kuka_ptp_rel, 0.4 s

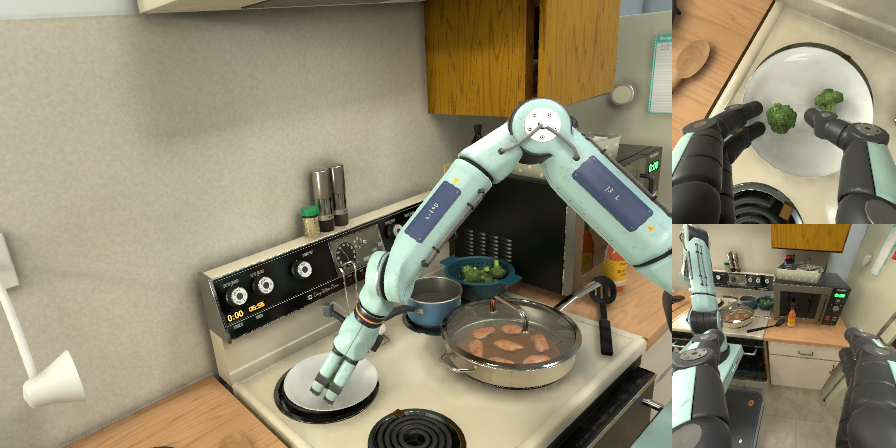R joints 2 4 1 99 17 104 -44, 459 -92 459, -7 94 -35, 100 7 -1, 152, tips 0 -92 177, 15 90 178, -15 90 178. L joints 115 20 -26 106 66 33 8, -351 728 57, -25 44 -86, 87 50 0, 53, tips 0 38 176, 15 -37 178, -15 -37 178. Torso joints 530. Camera -840 7 688, 57 76 -33, 77 -62 -10

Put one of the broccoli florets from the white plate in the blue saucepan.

L: PTP_REL {A1 0.04, A2 0.01, A3 0.08, A4 -0.04, A5 -0.04, A6 -0.04, A7 0.08}
L: GRIP(38.4)
L: SET_thumb({thumb_x 0.0, thumb_y -8.2, thumb_z 0.0})
L: SET_index({index_x 0.0, index_y 9.3, index_z 0.1})
L: SET_middle({middle_x 0.0, middle_y 8.1, middle_z 0.1})
